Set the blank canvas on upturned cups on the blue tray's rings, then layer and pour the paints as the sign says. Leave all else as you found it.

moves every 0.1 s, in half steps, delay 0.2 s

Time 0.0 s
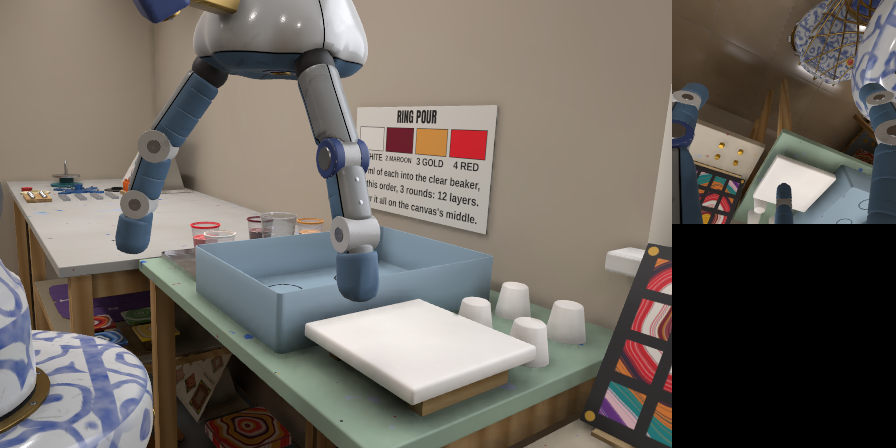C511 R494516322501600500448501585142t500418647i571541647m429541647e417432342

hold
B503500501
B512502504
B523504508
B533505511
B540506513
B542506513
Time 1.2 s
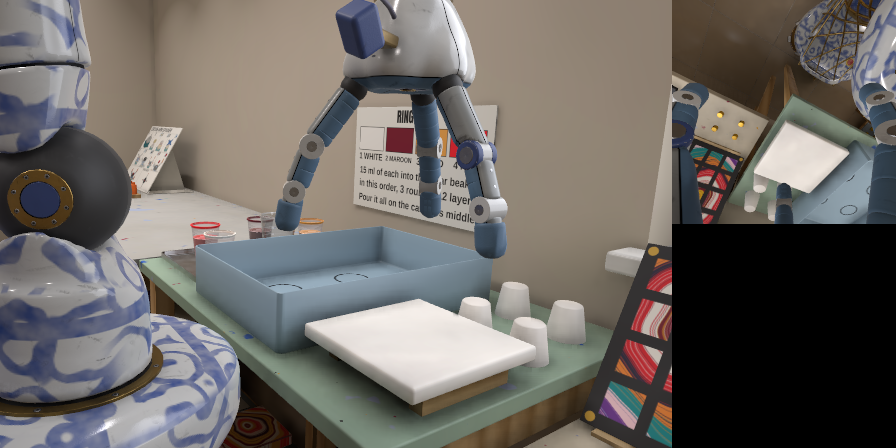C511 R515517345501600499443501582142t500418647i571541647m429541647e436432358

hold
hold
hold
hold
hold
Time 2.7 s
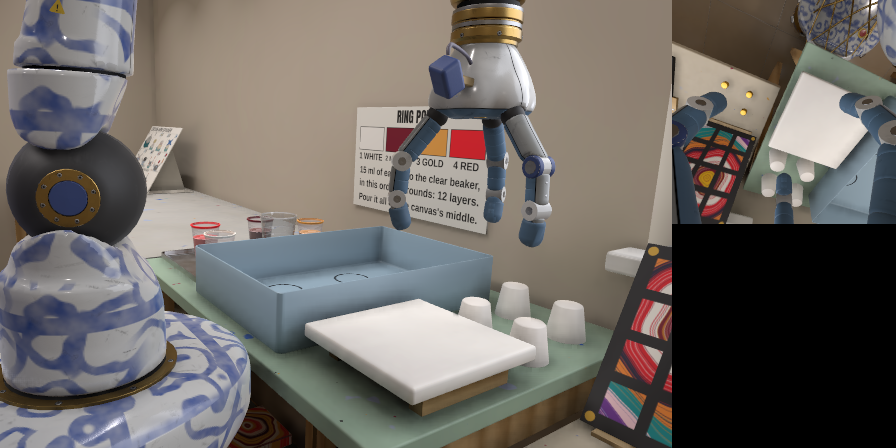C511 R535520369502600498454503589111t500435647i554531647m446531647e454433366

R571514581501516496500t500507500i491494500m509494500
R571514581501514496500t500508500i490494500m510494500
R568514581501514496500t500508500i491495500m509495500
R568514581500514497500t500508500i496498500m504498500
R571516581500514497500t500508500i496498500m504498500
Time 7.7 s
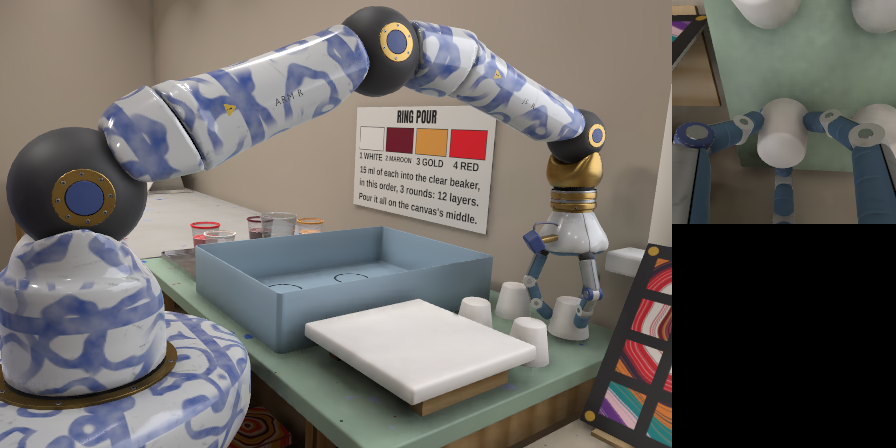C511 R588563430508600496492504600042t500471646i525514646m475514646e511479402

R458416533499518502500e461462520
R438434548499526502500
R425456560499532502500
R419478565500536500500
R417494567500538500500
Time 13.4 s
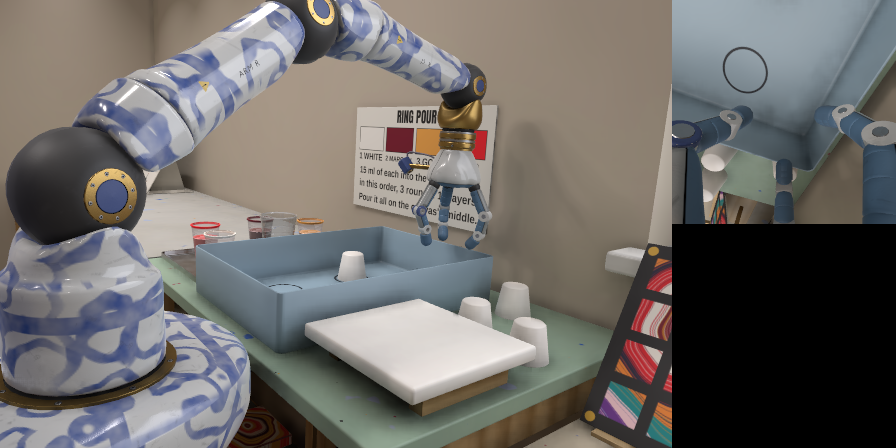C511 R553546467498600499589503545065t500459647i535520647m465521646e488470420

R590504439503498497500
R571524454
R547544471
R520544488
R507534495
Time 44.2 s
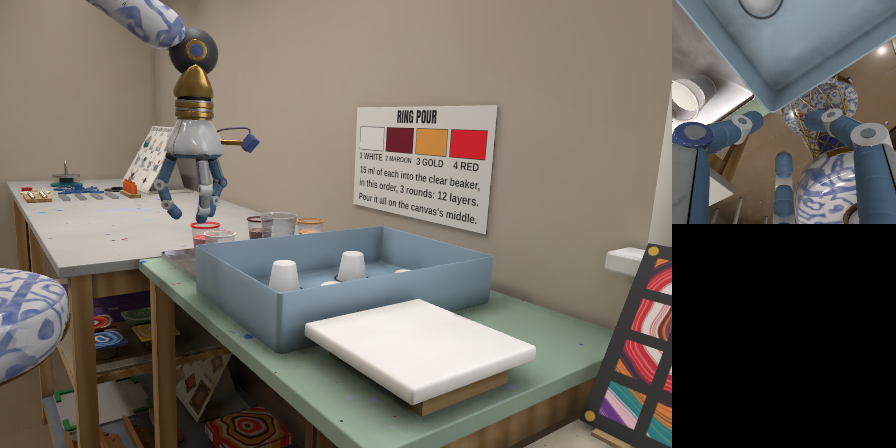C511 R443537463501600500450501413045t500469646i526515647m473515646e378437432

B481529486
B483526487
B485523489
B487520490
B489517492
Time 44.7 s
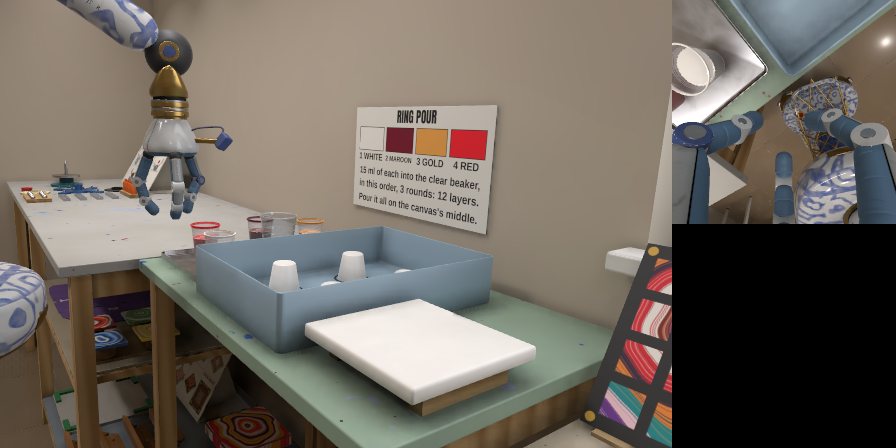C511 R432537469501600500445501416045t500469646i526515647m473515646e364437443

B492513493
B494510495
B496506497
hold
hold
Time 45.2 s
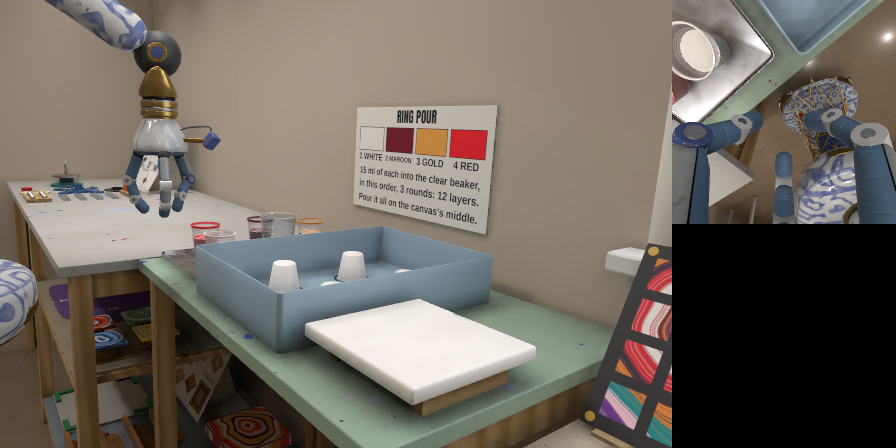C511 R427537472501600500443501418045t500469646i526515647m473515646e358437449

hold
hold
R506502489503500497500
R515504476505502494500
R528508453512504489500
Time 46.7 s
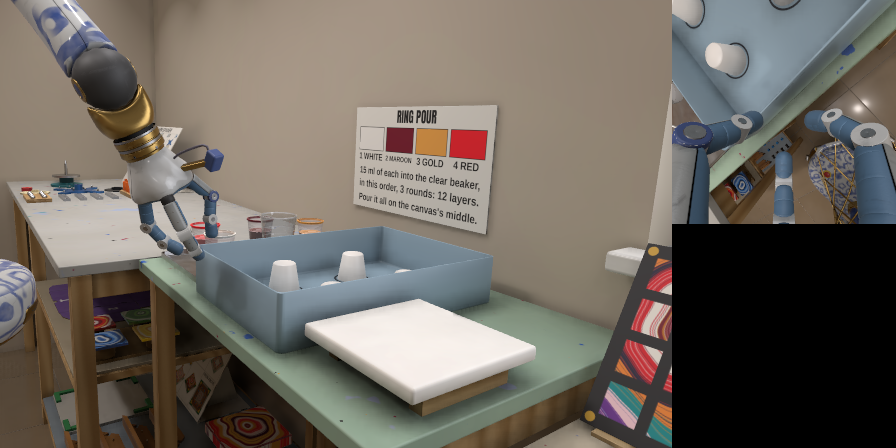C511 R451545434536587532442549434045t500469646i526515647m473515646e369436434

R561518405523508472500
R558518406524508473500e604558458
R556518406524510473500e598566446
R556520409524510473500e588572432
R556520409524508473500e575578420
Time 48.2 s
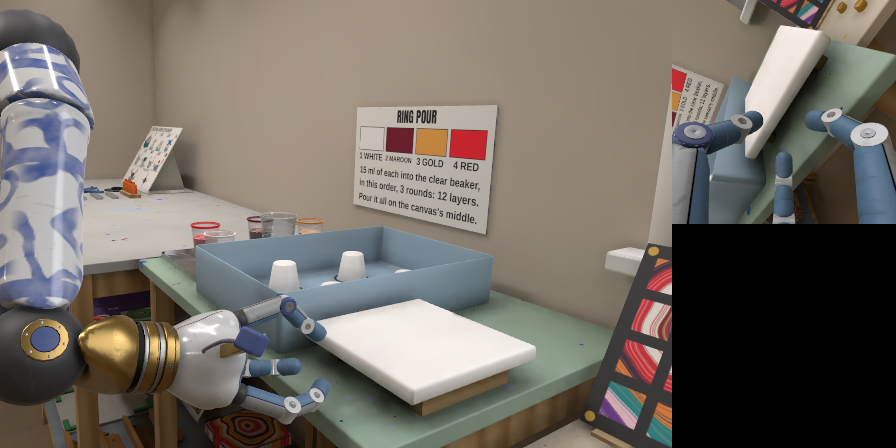C511 R495563377579528555477596484045t500469646i526515647m473515646e419486392

hold
hold
R508504506
R516508515e510512510
R527514527e513516519
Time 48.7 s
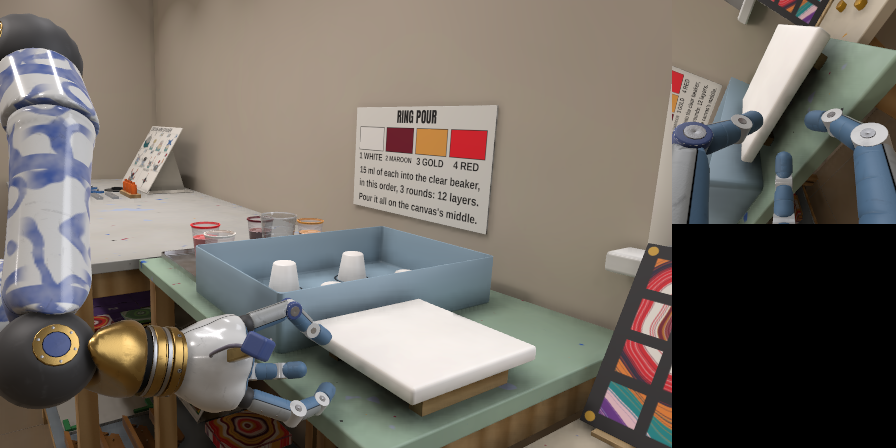C511 R496564378580528554477596485045t500469646i526515647m473515646e420487392

R536518535
R539514534
R536508529500500500500
R534500525
R532500524
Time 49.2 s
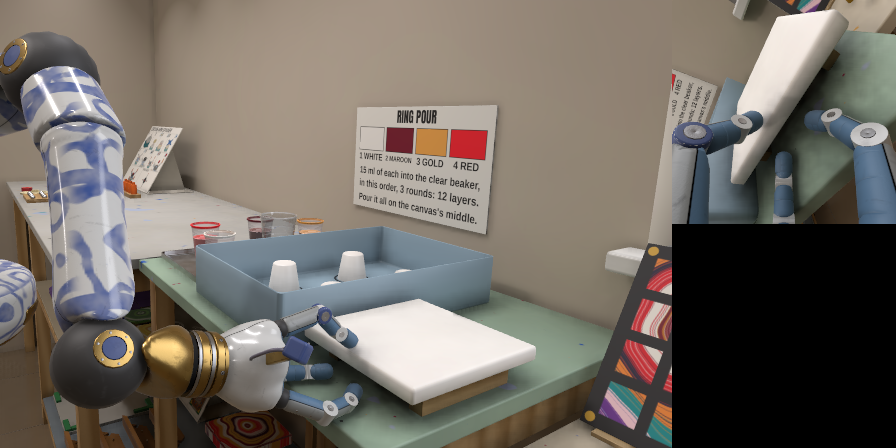C511 R504567385579528554477596485045t500469646i527515647m473515646e423490396

R528500520
R521500515
R511500509
R505500504
R500500500
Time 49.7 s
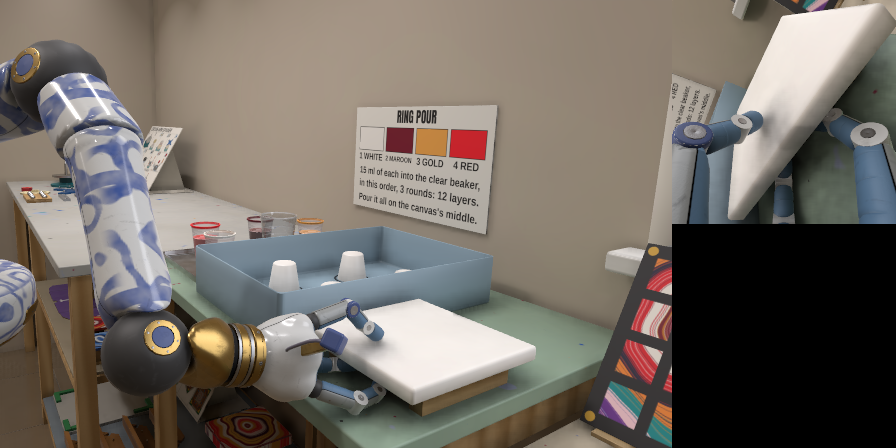C511 R512567390579528554477596485045t500469646i527515647m473515646e424492399

Rt500502500i498499500m502499500
Rt500504500i496498500m504498500
Ri496498500m504498500
Rt500504500i496498500m504498500
Rt500499500i496498500m504498500
Rt500499500i496498500m504498500
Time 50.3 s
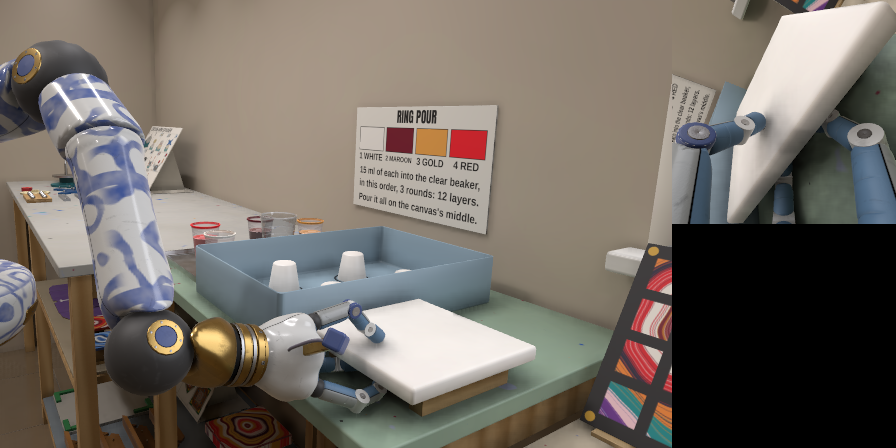C511 R512567390579528554477596485039t500472646i524513647m476513646e424492399

Ri496498500m504498500
Ri496498500m504498500
Ri496498500m504498500
Ri496497500m504498500
Ri496497500m504498500
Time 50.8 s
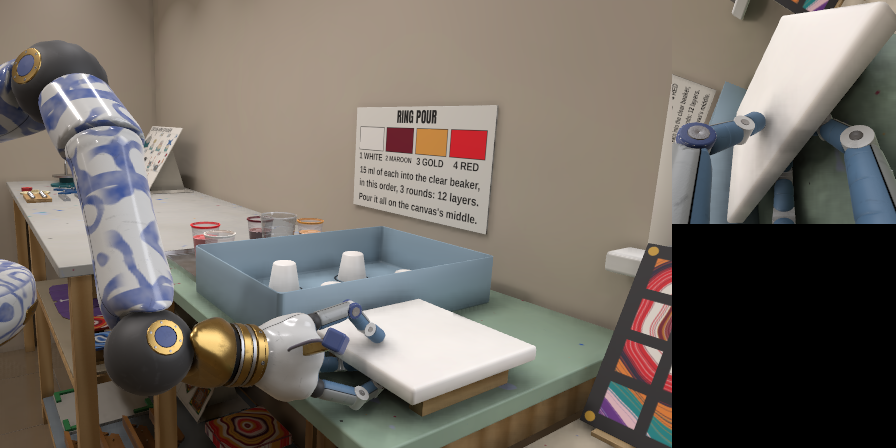C511 R512567390579528554477596485031t500472646i518510647m482511647e424492399

Ri495497500m504498500
Ri495498500m504497500
Ri495498500m504497500
Ri495497500m504497500
Ri495497500m505498500
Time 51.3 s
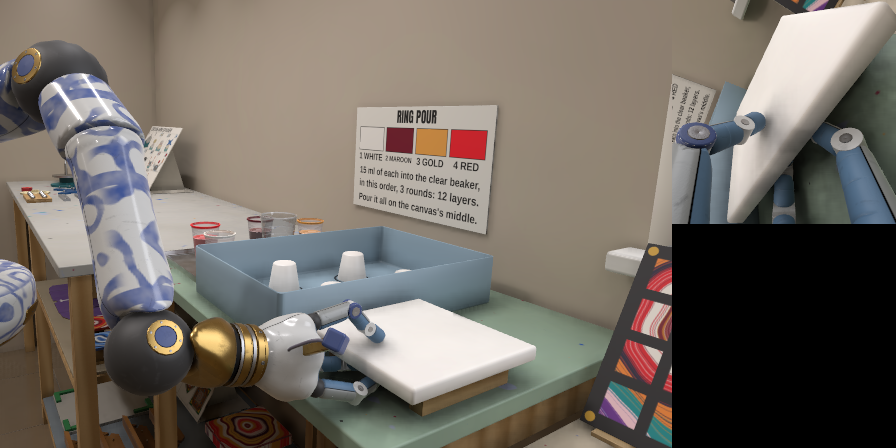C511 R512567390579528554477596485022t500472646i512507647m487508647e424492399

Ri495497499m505497499
Ri495497499m505497499
Rt500501500i498498499m502499499
Rt500511496i486492490m513492491
Rt500521491i475485480m524486481
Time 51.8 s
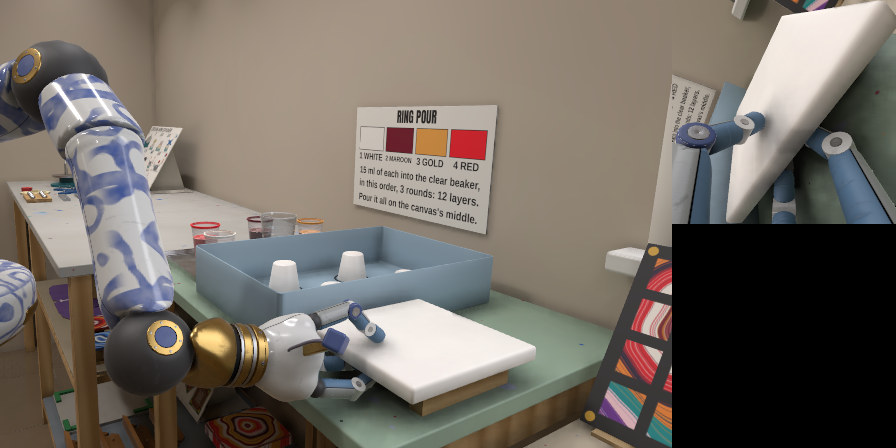C511 R512568390579528554477596485014t500471647i507504648m492505647e424492399

Rt500527487i469482471m530483473
hold
Ri471483473
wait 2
R500490500
R502478501
R503456503e494470513
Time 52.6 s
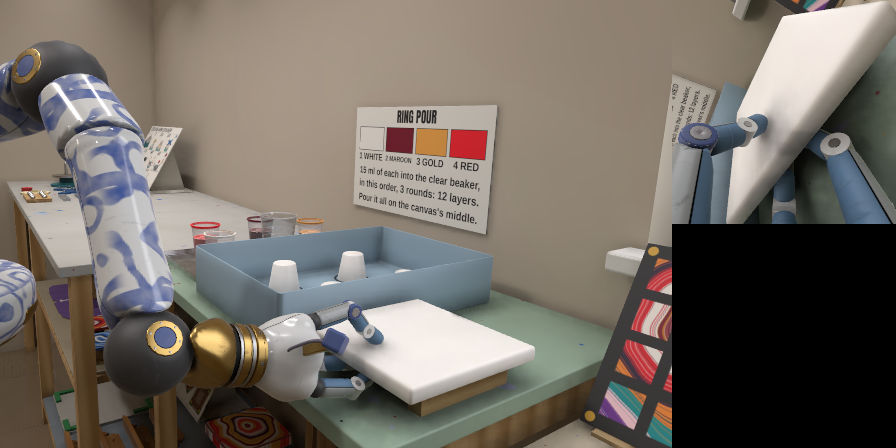C511 R512567390580527554477596485009t500475645i504504646m494504645e424492399

R503436503e491458518
R503414505e482444519
R503402505m528484475e476438517
R501402514e474438523
R496416527500498500500
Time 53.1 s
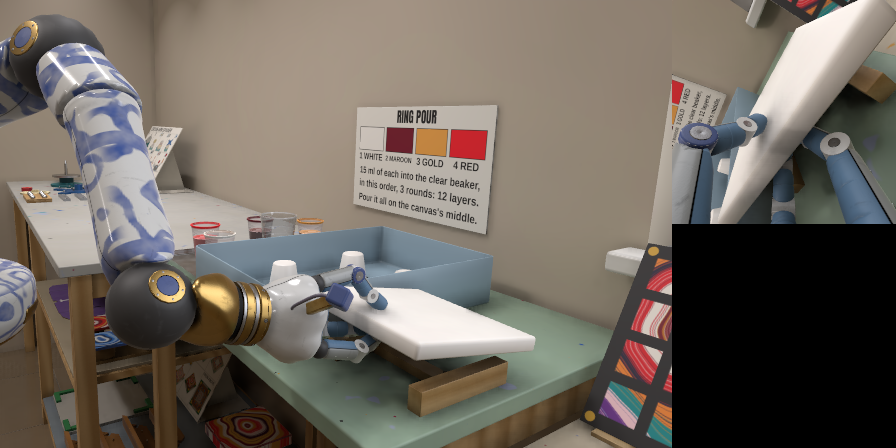C511 R512555391580528554477596484008t500474646i504502645m495502645e422483402

R485448557
R476478584500500500500
R472494598499500502500
R471498600e475458557
R469498599499500502500e475462557
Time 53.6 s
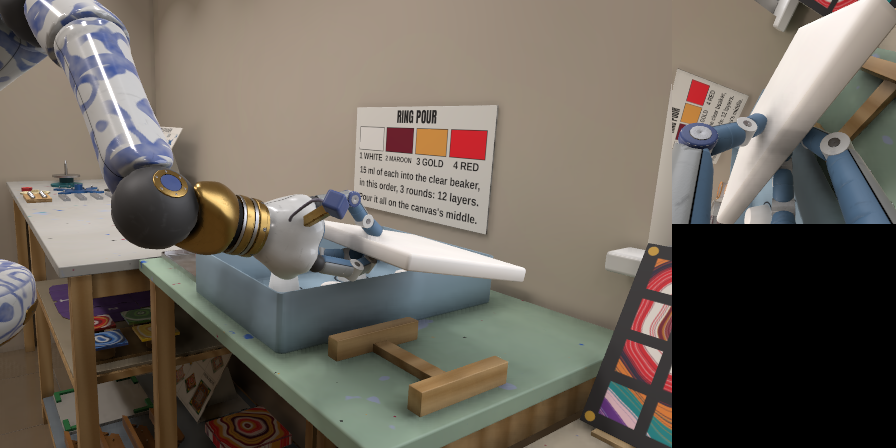C511 R510538402579528554477596484008t500474646i504502645m494502645e415468411

R469498599e471466551
R469498599499500502500e469468547
R469498599
R469498601500498503500
R469498599
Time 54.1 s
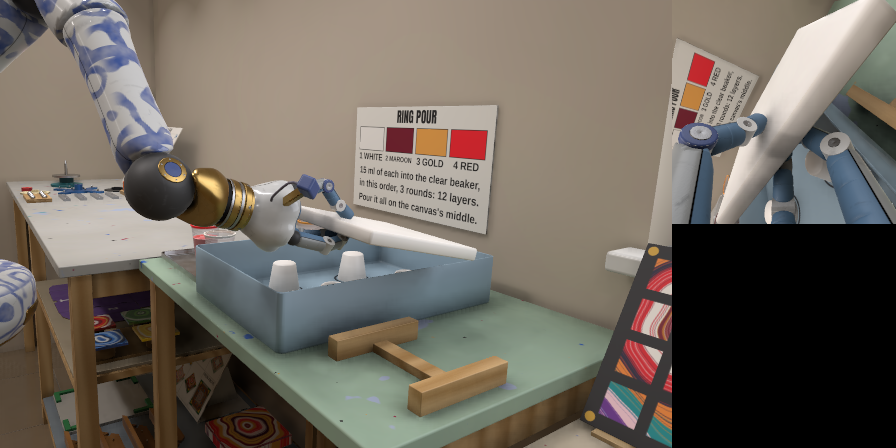C511 R502537428579530553475595483008t500474646i504502645m494502645e407458425

R469498599499498502500
R473504591499500502500
R481522562
R490540528
R497542507
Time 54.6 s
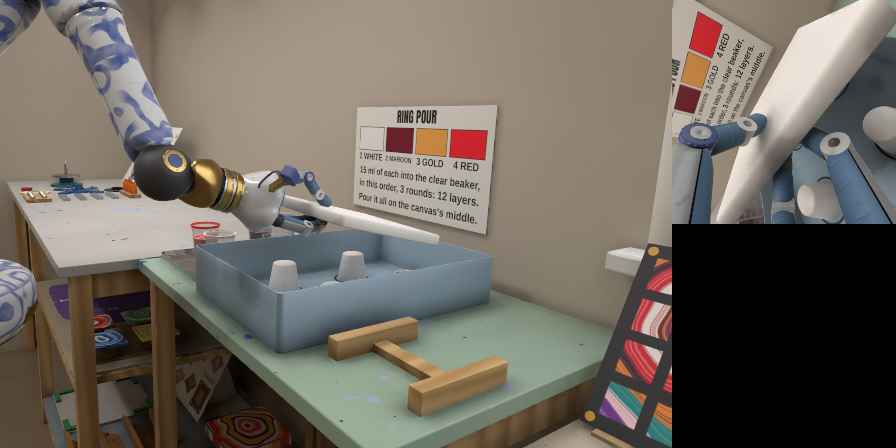C511 R494538454578532553473595482008t500474646i504502645m494502645e399452435

R497530503
R500514500
hold
hold
hold
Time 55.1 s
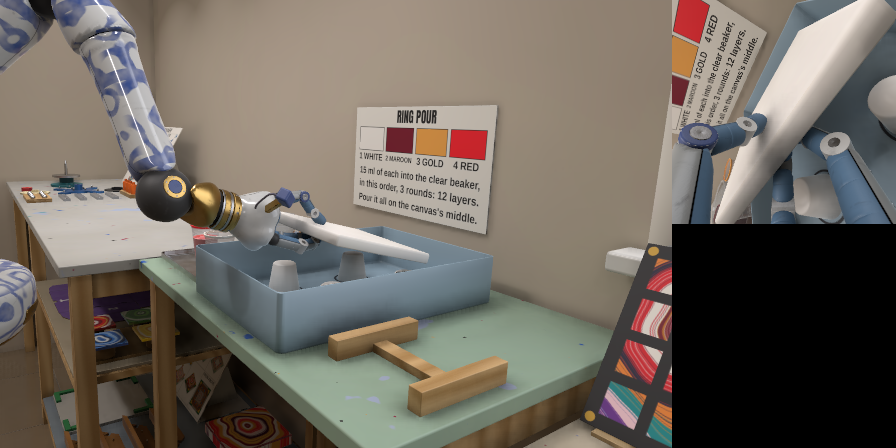C511 R492546458578533553473594482008t500474646i504502645m494502645e403456438

hold
R498506499498500499500t500524488i472484475m528485476e504506511
R498514499497500497500t500523489i473485477m527486478
R499520502i474485478m526486479
R498522499498502499500t500522490i475486479m525487480
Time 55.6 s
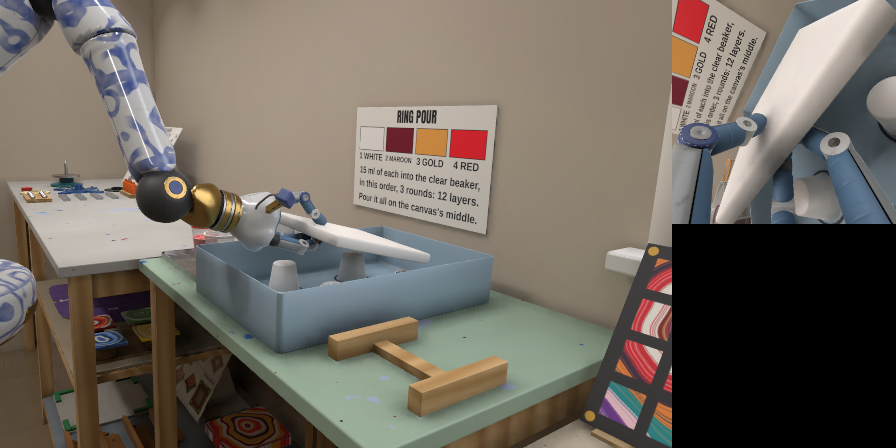C511 R492546457578533553473594481008t500474646i504502645m494502645e404456438

R497520497496500502500
R494518498495500506500t500521490i475486480m524487481
R494516495495500509500
R492518494494500511500i476486480
R492518494493500512500
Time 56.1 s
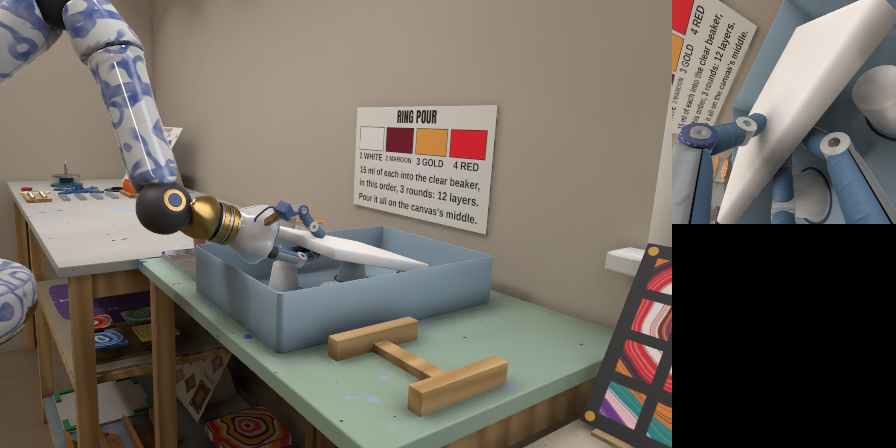C511 R492552457578536552472593478009t500474646i504502645m494502645e406459440

R493518497493502515500t500520491
R494518498493500515500
R495520496491500514500t500519492m523486481
R494520495491500514500t500513495i487491488m513492489
R495518496493500512500t500501499i509504498m492504498
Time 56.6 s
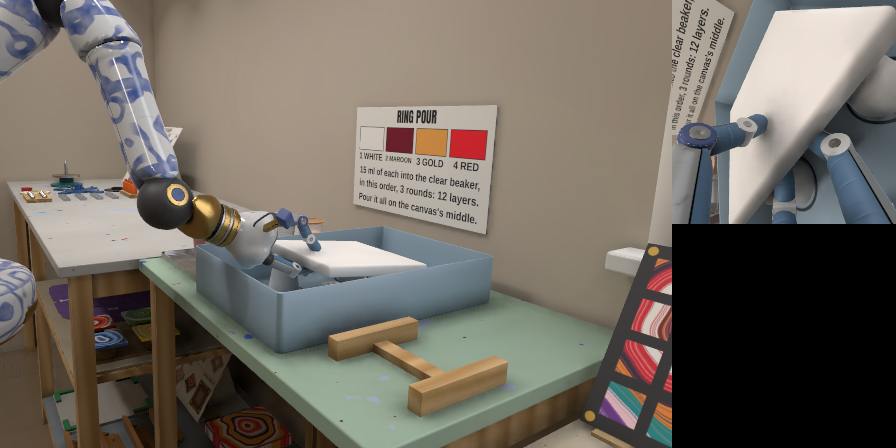C511 R490557456574546550462589474009t500475645i504504646m494504646e405458440

R498514499494500511500t500493501i525513501m476513501
R502508501t500492502i527514502m473514502
R502502504496500505500t500492501i526512501m475512501
Rt500497501i512506500m488506501
Ri502501500m498501500
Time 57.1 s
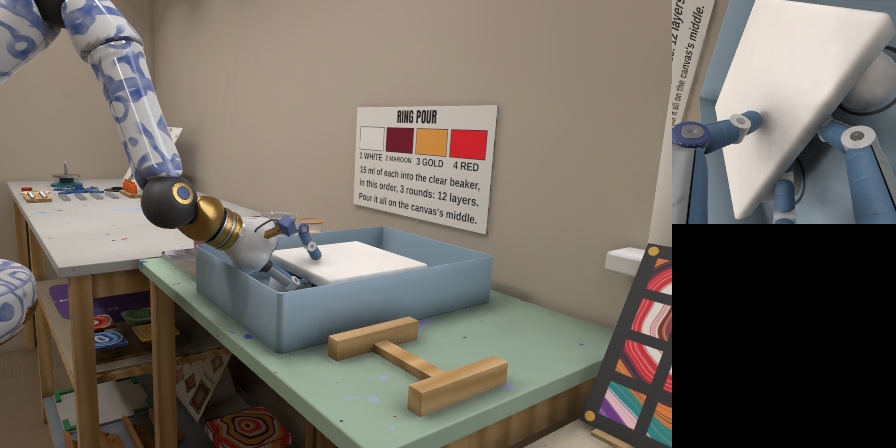C511 R489560455571552548457585471042t500467646i523514646m477514646e405458440

R502502501499500502500t500501500m503499500
Ri497499500
R502502501m502499500
R502500501
R502502501
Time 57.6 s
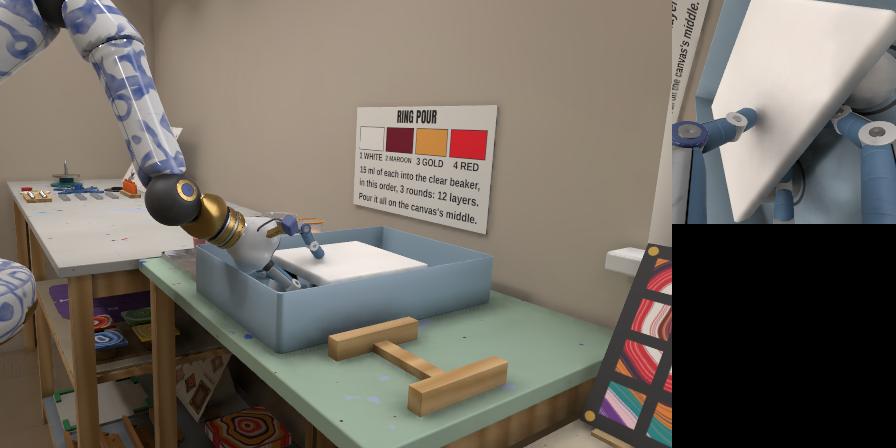C511 R490561456570554547455584470057t500464647i532518647m468519646e405458441

R502500501499500502500
hold
hold
hold
R494500498499500504500
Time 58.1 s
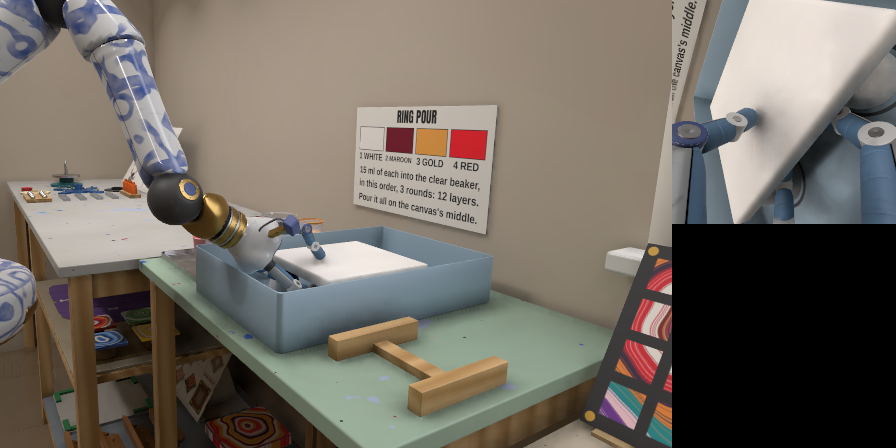C511 R490561456570555547455584469056t500464647i532518646m469518646e405458441

R489500494497500507500
R485498490494500511500
R480496489491500514500
R477492487490500515500
R477484487489500517500
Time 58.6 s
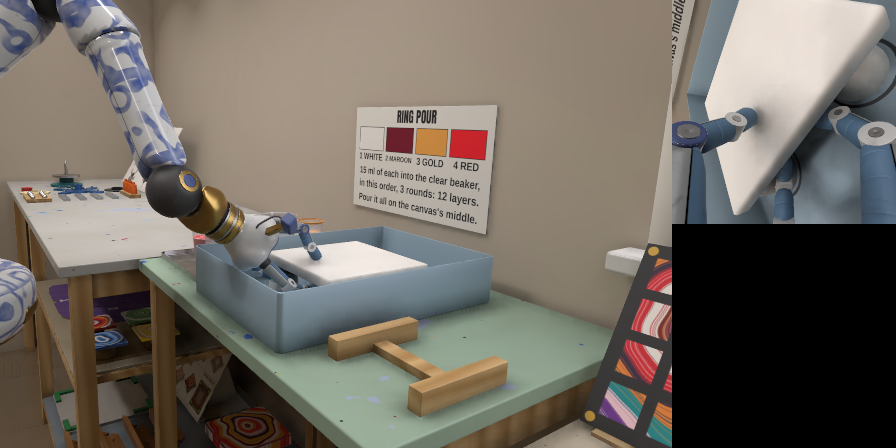C511 R487561454566560545450580467057t500463647i532518646m469518646e403456440

R477462487489500517500
R479436488488498518500t500497500i502501500m497501500
R488414496487498523500t500491500i507504500m492504500e435456491
R500406500484498526500t500490500i509505500m491505500e443470516
R506412505481500526500
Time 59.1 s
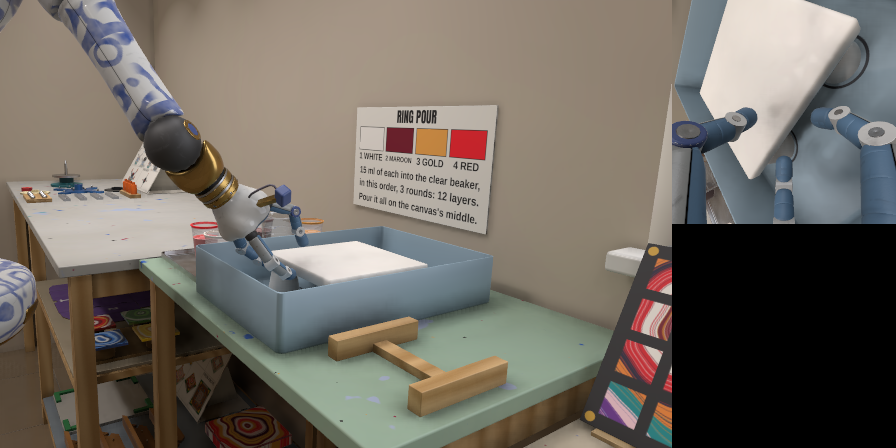C511 R481551451556573538439568459059t500462647i532519646m468519646e393447436

R507424503481500526500
R507446503485502521500
R506466502490502515500
R502484501
hold
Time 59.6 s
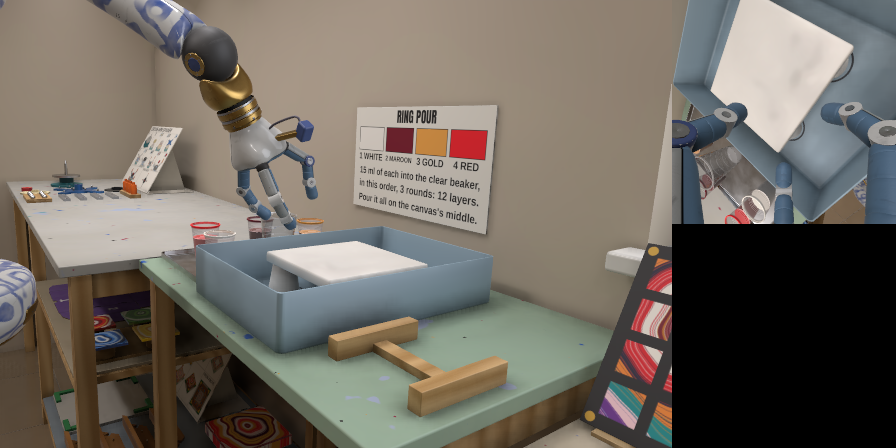C511 R483532452541587527427549452077t500454647i540523646m460523646e384443441

hold
hold
B502500502
B507498507
B515497514
B523495523
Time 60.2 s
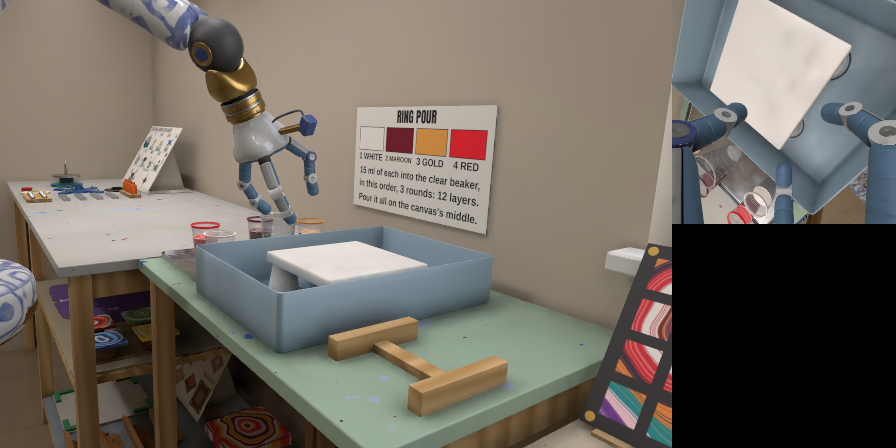C511 R483531452539588527427547451077t500454647i540523646m460523646e384444443

B530494530
R502500501 B536492536
B541492541
B544492544
B544492544
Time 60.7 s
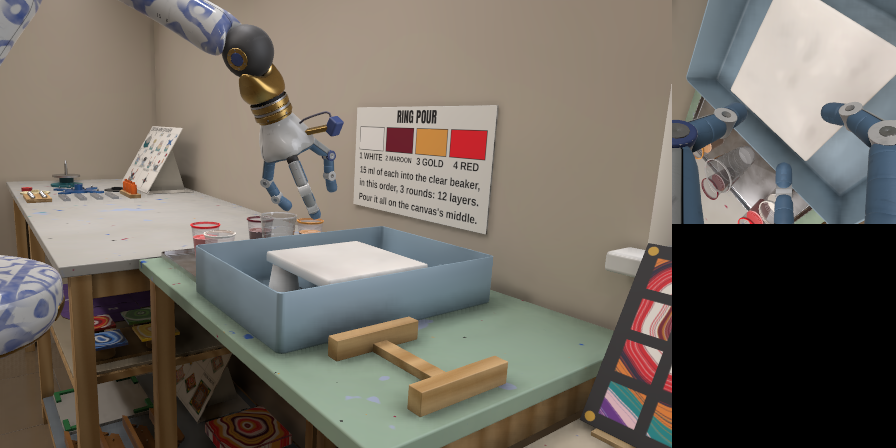C511 R493531466537588530431548445077t500454647i540523646m460523646e395444448

B543491543
B541492541
B537493537
B531494531
B524494524
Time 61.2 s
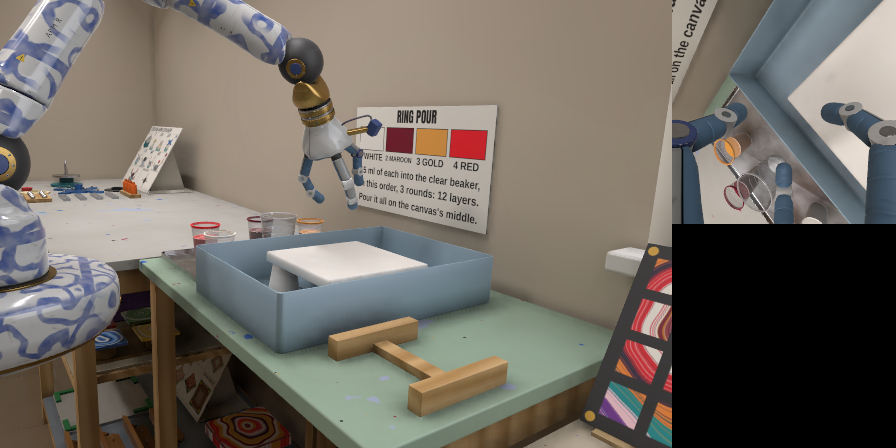C511 R506531493531588536441547435077t500454647i540523646m460523646e412444460

B516496516
B508498508
hold
hold
hold
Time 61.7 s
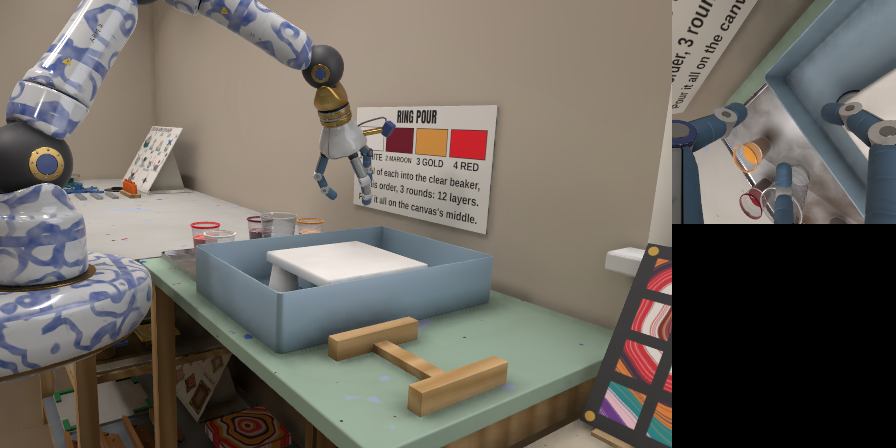C511 R511531508528588538446547430077t500454647i540523646m460523646e420444468

hold
R496500499498496499500
R488502498497490500500
R477502497496482499500
R467504496491476498500
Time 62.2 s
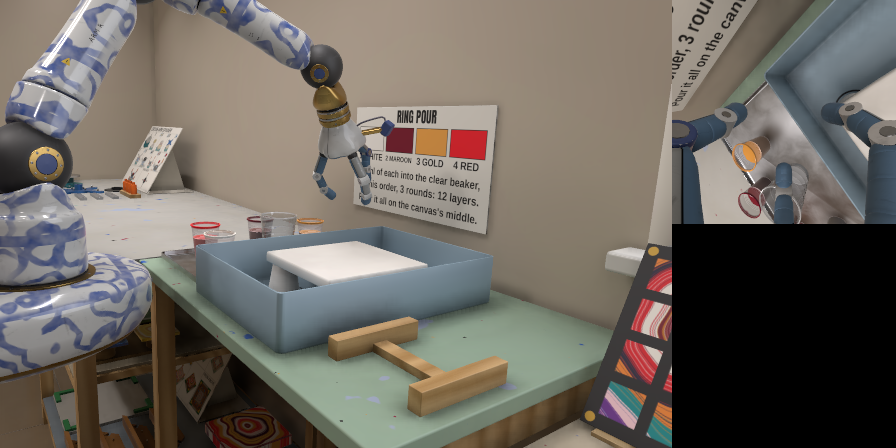C511 R511531508528588538448547429077t500454647i540523646m460523646e420443467

R458506494490470497500
R455506495490464497500
R454506493488464498500
R454506493488464498500
R453508495488464498500
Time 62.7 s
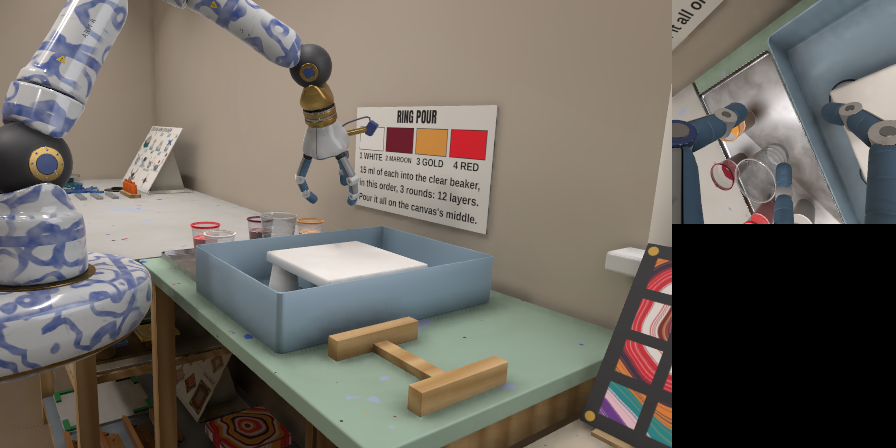C511 R501532506521591537469542415077t500454647i540523646m460523646e417441464

R454506493488464498500
R454506493488464498500
R453506495488464498500
R453506495488464498500
R453506495488464498500
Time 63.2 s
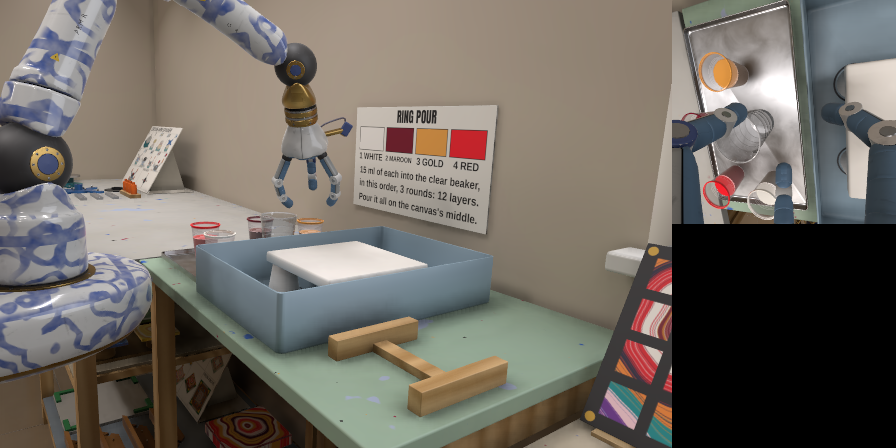C511 R488534505511594532500533405077t500454647i540523646m460523646e413439460

R455506495488464498500
R455508495488464498500
R453508495488464498500
R453506495488464498500
R454506493488464498500
